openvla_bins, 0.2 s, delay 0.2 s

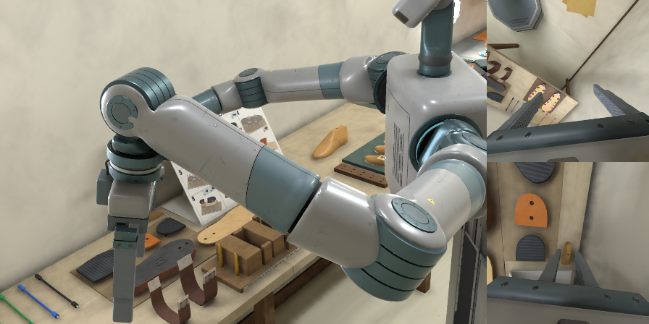R -296 128 1874, -6 81 58, -70 -44 55, 35. L -154 159 838, -12 88 45, 4 46 -89, 128. Base. Camera 1001, -8 -89 -46

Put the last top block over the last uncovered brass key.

127 142 138 128 127 127 70 128 128 128 128 128 128 255 128 128 128
